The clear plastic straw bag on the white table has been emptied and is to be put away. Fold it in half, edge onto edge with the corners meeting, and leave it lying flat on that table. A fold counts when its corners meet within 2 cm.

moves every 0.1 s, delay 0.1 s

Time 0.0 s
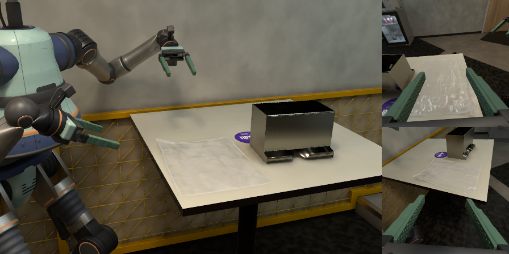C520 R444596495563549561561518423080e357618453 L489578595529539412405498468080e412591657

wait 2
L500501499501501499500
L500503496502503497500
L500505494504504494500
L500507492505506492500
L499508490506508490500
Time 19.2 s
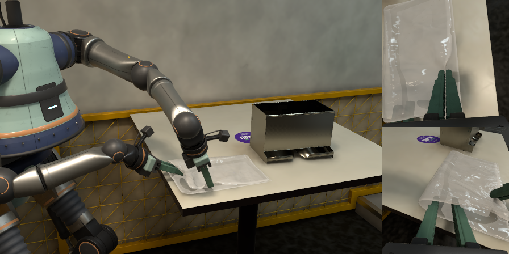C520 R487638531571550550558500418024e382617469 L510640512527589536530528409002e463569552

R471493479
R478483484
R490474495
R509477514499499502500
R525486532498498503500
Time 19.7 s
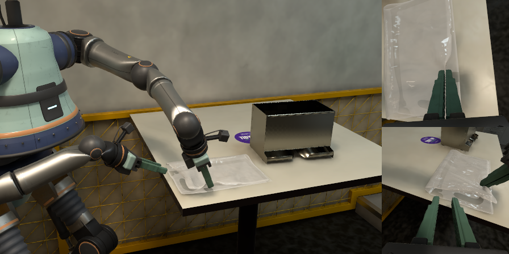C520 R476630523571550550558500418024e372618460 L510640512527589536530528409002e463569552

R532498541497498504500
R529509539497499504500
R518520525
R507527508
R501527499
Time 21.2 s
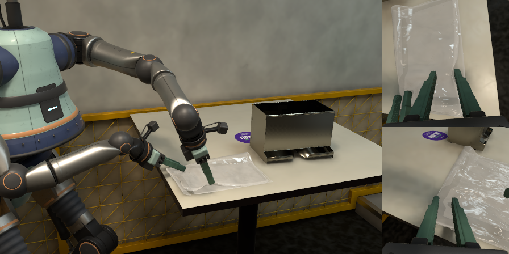C520 R489639540567555550560500420024e388617475 L509633513528589536530528409034e466564556

L515479524493500493500
L518484531491500491500
L519488532490501490500
L518493532490501491500
L517496529491501492500
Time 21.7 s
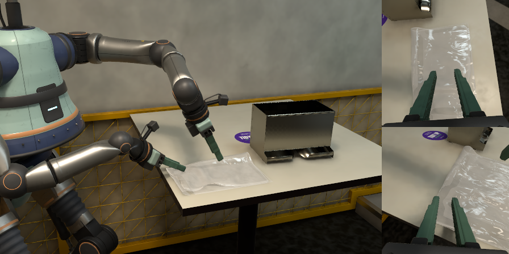C520 R489639540567555550560500420024e388617475 L517621525540588524532511406034e476556579

L511498518494501495500e503495529
L504500506498500498500
L500500500
hold
R499502500 L501501502
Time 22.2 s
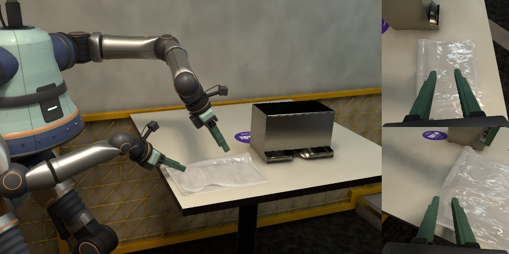C520 R489639540567555550560500420024e388617475 L522620533548587516532500405034e477555593

R499491500 L505503508
R501480497499500501500 L509506515
R506474483499500502500 L510508518
R511478466498500503500 L511508519
R515486455497500503500 L511508518
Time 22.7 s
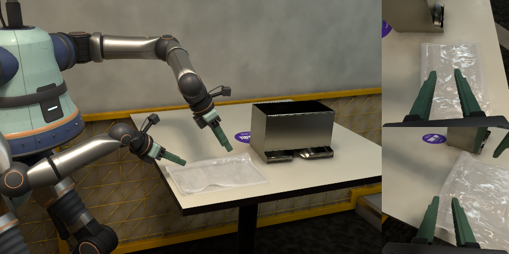C520 R490632537566557549559500420024e390615473 L525622539547587516532500405034e477556597

R515496453497500504500 L511508518
R515506452497500504500 L511510518
R514514457498500503500 L510511517
R508519475499500502500 L509513515
R503519491 L508516512
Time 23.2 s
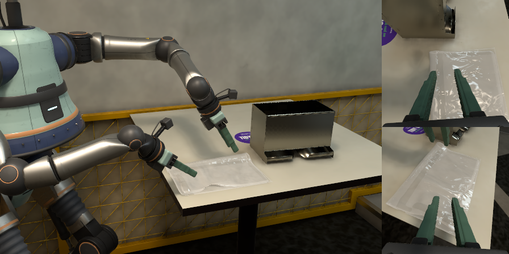C520 R498632513562564546560500420024e395607462 L530627548547587516532500405034e476558604

R500518499 L504522507
R500514501 L501525502
R499508501 L500521499
L500515500
L500508500
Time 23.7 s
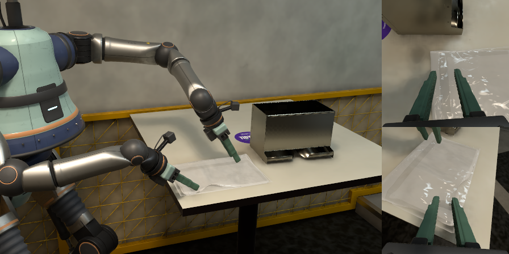C520 R498639511562564546560500420024e394608462 L533638552547587516532500405034e476563604

L500503500
hold
R500502500 L500501500
hold
R500493500 L500492500
R499481500499500501506 L500480500500500500506
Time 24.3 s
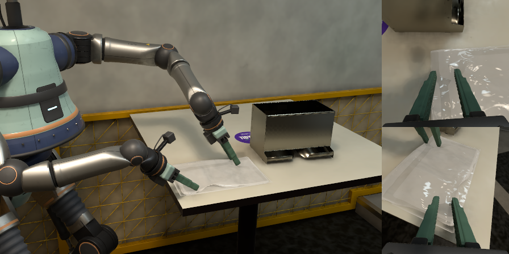C520 R498639511562564546560500420024e394608462 L532640552547587516532500405034e476564604

R493471505e501497497 L500471497e501484502
R484468511500500500515 L498468492500500500512e502482497
R475473517 L496469486
R469481520500500500511 L494473481500500500510
R465486524 L493475477
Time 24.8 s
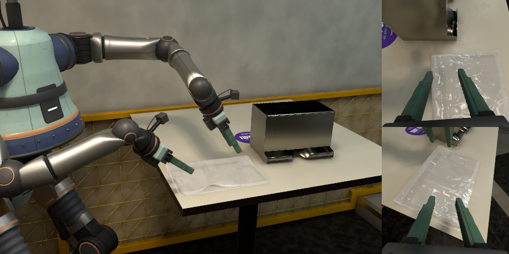C520 R492626515562564545559500420039e393608460 L532626549548586516532500405049e476557603

R464490524500500500512 L493477475500500500512
R464494524 L493480473
R464495525 L492482472
R474496518 L494488480
R489498508 L497494491
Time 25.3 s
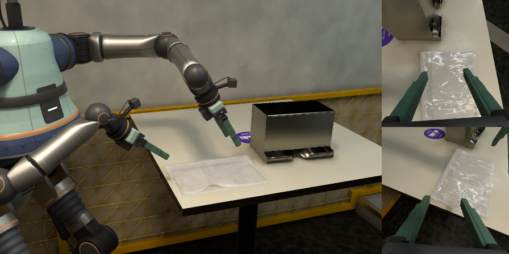C520 R473621527562564545559499419060e385614461 L528614535548587516532500405069e477553593

R498501502500499501500 L500499499
hold
hold
hold
hold
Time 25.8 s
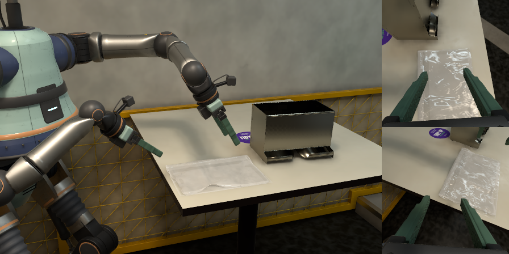C520 R470620529561565545559500420060e384614461 L527613533548587516532500405069e477552591

hold
hold
hold
hold
hold
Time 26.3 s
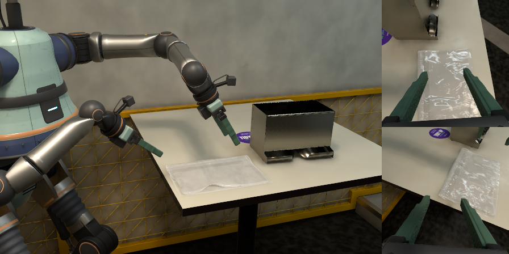C520 R470620529561565545560500420060e384614461 L527613533548587516532500405069e477552591

hold
hold
hold
hold
hold
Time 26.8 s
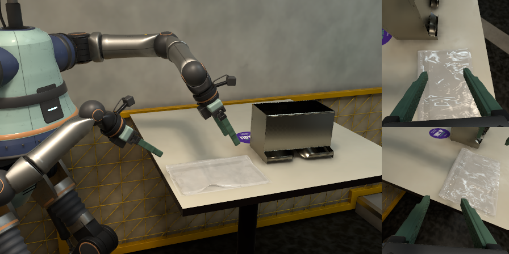C520 R470620529561564545560500420060e384614461 L527613533548587516532500405069e477552591

done
